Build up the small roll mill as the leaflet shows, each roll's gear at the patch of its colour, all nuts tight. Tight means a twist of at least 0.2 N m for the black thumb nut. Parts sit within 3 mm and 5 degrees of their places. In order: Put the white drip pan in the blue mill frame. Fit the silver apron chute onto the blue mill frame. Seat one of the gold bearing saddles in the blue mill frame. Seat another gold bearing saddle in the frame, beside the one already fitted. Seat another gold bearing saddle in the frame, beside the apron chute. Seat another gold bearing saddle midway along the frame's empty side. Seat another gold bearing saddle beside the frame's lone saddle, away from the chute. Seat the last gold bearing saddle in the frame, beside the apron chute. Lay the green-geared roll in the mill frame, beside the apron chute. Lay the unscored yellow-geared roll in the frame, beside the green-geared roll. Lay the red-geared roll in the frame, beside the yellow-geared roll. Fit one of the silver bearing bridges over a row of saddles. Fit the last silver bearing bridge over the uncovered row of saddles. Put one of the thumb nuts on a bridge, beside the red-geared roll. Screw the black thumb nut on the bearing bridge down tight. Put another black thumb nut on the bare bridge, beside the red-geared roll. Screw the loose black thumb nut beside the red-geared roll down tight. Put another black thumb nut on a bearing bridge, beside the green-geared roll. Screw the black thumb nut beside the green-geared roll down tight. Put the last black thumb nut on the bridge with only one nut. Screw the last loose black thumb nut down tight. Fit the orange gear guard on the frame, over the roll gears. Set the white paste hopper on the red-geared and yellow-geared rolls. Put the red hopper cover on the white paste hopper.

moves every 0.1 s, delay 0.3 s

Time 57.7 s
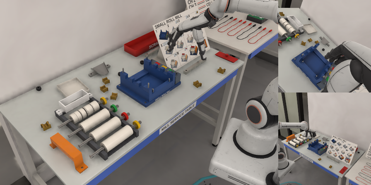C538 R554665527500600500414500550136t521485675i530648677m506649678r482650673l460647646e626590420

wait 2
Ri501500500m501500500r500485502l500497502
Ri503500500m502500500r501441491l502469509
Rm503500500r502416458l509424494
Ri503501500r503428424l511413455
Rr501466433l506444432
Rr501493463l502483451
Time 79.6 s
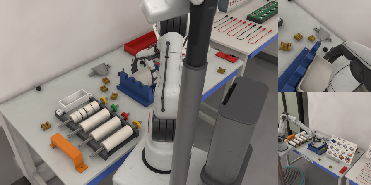C538 R506719553500600501429500570122t522496677i534639678m509639678r486561579l469560572e527593452

R500509500
R500505499
hold
hold
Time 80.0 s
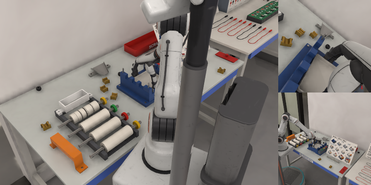C538 R507726554501600501429500570122t522496677i534639678m509639678r486561579l469560572e527594456

hold
R499499500t500515501i499493501m500492500
R498499501t500501500i500499500m500499500
R499499501t500499500i500501500m500501500
Rt500499500i500502500m500502500
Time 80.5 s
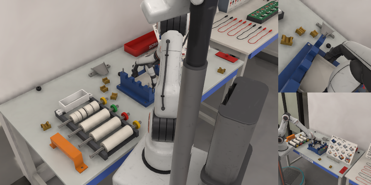C538 R507727554501600501429499570122t522496677i534639678m509639678r486561579l469560572e527594456

Rt500499500i500502500m500502500
Rt500498500i500502500m500503500
Rt500496500i500504500m500505500r500498503l500499502
Rt500495500i500502500m500503500r500497509l501497507
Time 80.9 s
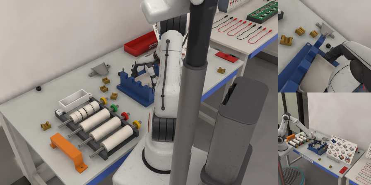C538 R506727554501600501429499570127t522493676i534641678m509641678r486561579l469560572e527594456

Rt500498500i500501500r500499507l500498505
Rt500497499r500499504l501498507
Rt500497499r500500503l500500504
R500496499t500496499l501500502
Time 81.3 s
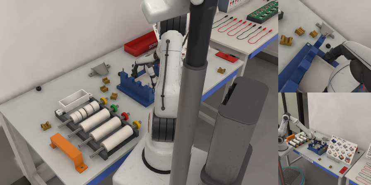C538 R506727554501600502429499570133t522490677i534645678m509645678r486558585l469557577e527594456

R500487499r500500503l500500502
R499477500500501500500t500505500i500495500m500496500r500499505l501499503
R495467502500503500500t500508500i500490500m500490500
R489464506500507500500t500506500i500489500m500488500l501499502
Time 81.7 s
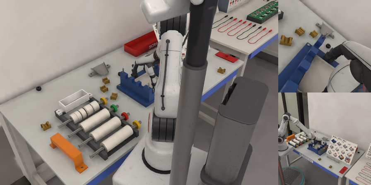C538 R506726554501600501429499570134t522490677i534645678m509645678r486558589l469557581e527594455

R482467511499512500500t500505500i500496500m500495500
R477473513499515500500
R476478515500516500500t500511501i500497500m500497500r500501499l500500499
R476482514500515500500t500502500i499500500m500499500r500501500l501500500
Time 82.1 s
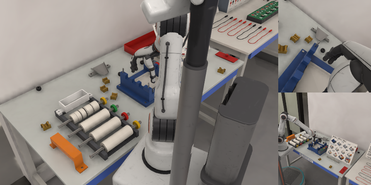C538 R503712556501600502435499576116t522497676i534634678m509634678r486557593l470556584e524591447

R477485514501515500500t500510501i499496501m500495500r500500498l500500498
R478487513501514500500t500497500i500499500m500499500r500500501l500500501
R479489512501513500500
R480491512500513500500m500501500
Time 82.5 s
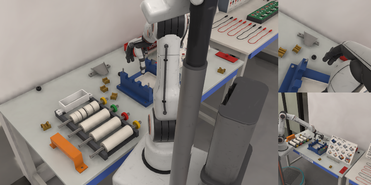C538 R493703563501600500454501589109t522503677i533633678m509633678r486557593l470556584e521590445

R480492512501513500500
R479494512501514500500i500501500
R477496512500515500500
R476499514500516500500
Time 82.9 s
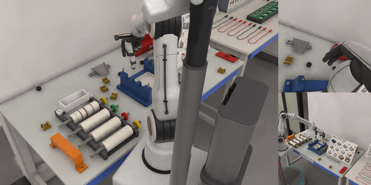C538 R484699568501600500473501596109t522501677i534631678m509632678r486557594l469556585e518591447

R475501516501517500500
R474505516501518500500
R474510516501518500500
R473515516501518500500
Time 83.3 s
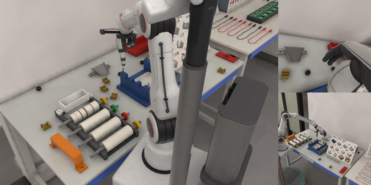C538 R474698575500600499497501600110t522501677i534632678m509632678r486557594l469556585e512594453

R473518516500517500500
R474519516500517500500
R474519515501518500500
R474519515501518500500
